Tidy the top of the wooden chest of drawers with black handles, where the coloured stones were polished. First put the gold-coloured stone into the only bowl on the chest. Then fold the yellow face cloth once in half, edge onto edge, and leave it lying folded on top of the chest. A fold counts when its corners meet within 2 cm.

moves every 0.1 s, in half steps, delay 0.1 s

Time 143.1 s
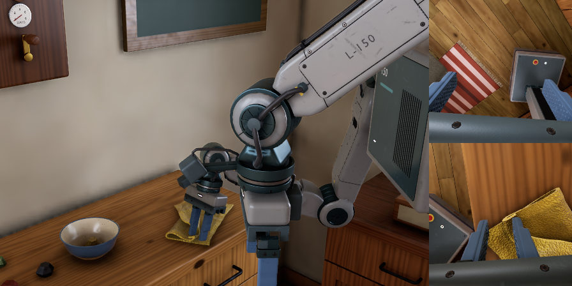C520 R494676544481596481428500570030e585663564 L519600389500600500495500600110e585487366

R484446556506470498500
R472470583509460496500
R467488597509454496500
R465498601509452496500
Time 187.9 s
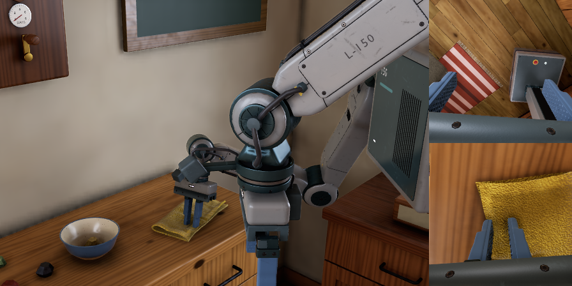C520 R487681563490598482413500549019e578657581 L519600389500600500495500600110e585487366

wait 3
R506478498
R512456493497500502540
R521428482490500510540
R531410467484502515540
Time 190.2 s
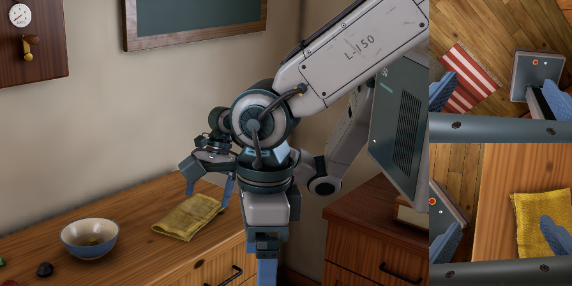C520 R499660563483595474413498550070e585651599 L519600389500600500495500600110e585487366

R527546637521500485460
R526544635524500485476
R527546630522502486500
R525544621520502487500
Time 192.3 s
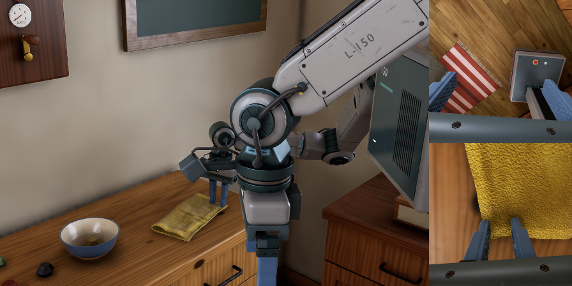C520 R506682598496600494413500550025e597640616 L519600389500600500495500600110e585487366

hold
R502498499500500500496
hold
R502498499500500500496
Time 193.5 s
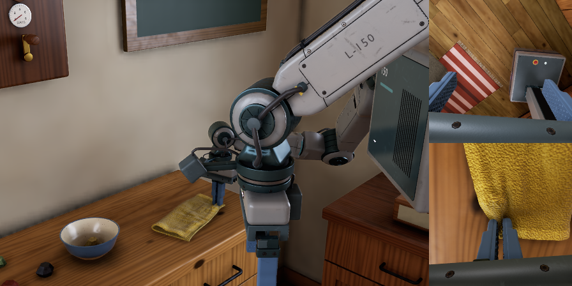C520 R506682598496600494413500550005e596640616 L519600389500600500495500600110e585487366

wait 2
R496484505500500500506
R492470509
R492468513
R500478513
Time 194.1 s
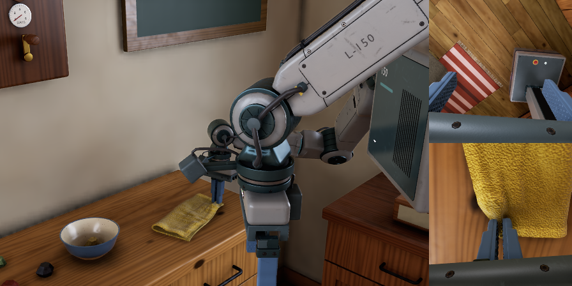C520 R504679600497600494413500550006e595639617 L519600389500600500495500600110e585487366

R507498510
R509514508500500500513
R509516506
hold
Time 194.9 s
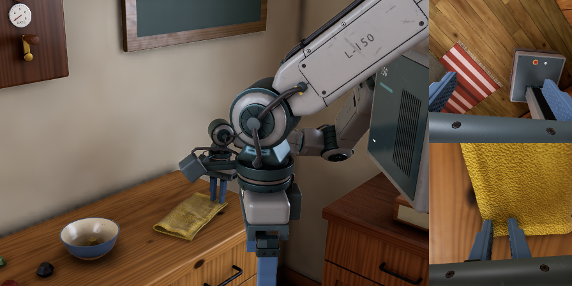C520 R505681601497600494413500550019e596638618 L519600389500600500495500600110e585487366

R508478497
R511456492498500501540
R514430482494500505540
R512416466487500510540
R504418435484500512540
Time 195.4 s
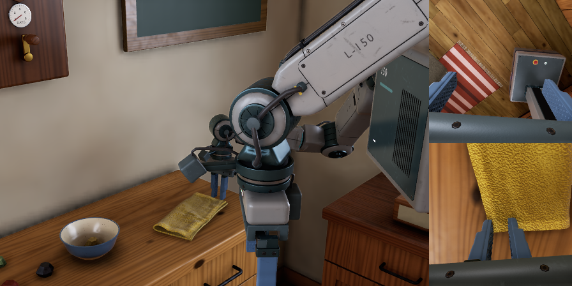C520 R507674599495600492413500550037e597632624 L519600389500600500495500600110e585487366

R492432402481500514540
R479446374480500513540
R471456360480500513528
R467460355480500513500
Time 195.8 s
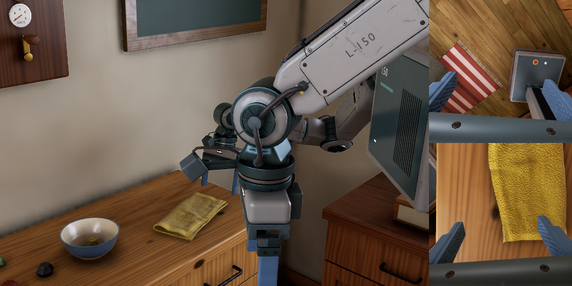C520 R504663582487597481414499550110e593637618 L519600389500600500495500600110e585487366

R467462355482500513500
R470462358482500513500
R472462364482500513500
R476466381484498512500
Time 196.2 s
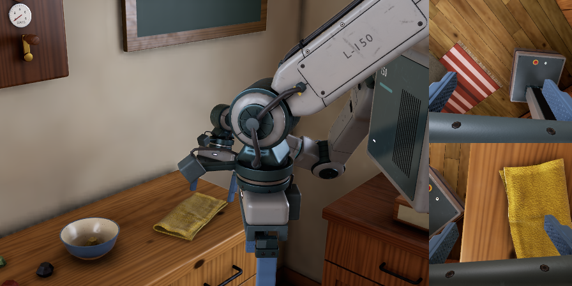C520 R500658562482594473414498550110e585651598 L519600389500600500495500600110e585487366

R481472404487498510500
R489482441
R496490471
hold
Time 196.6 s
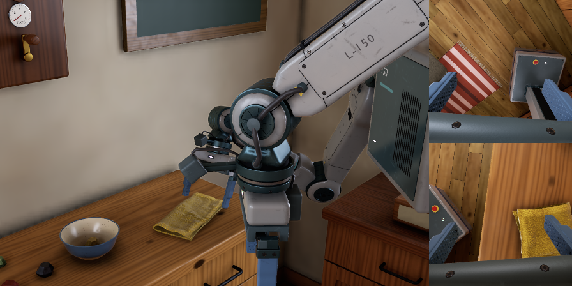C520 R496654547477592467413497550110e580657584 L519600389500600500495500600110e585487366

hold
hold
hold
hold
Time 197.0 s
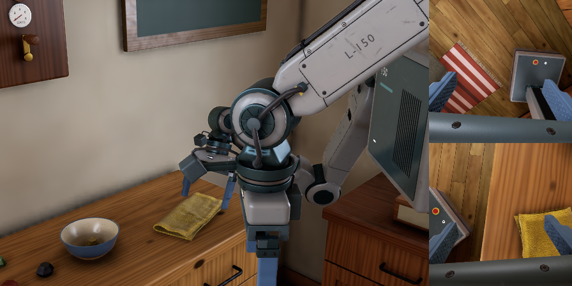C520 R496654547477591466413497550110e580657583 L519600389500600500495500600110e585487366

hold
hold
R502500503
hold
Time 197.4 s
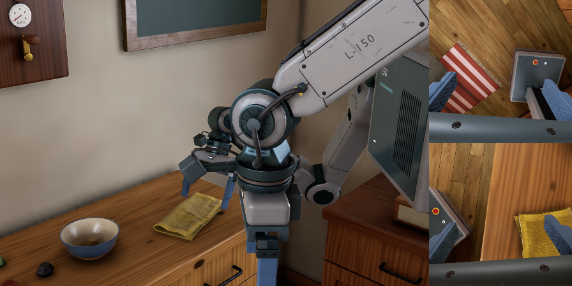C520 R496654547477591466413497550110e580657583 L519600389500600500495500600110e585487366

hold
hold
hold
hold
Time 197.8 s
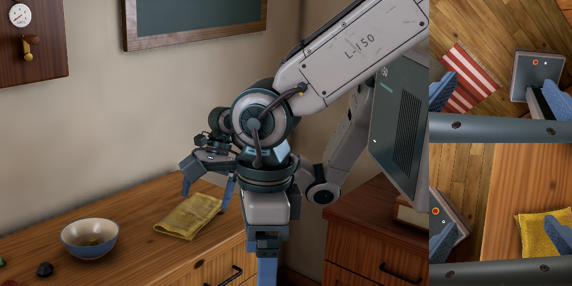C520 R496655547477591466413497550110e580657584 L519600389500600500495500600110e585487366

hold
hold
hold
hold
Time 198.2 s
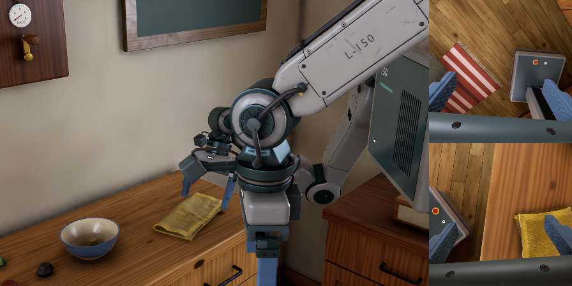C520 R496655547477591466413497550110e580657584 L519600389500600500495500600110e585487366

hold
hold
hold
hold
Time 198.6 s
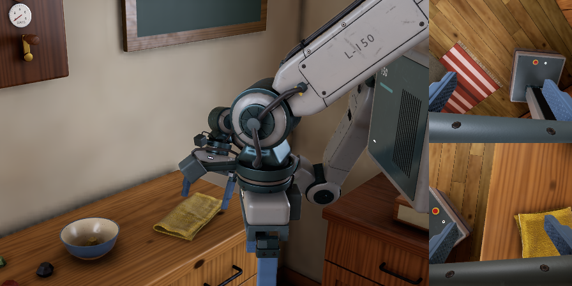C520 R496655547477591466413497550110e580657584 L519600389500600500495500600110e585487366

done
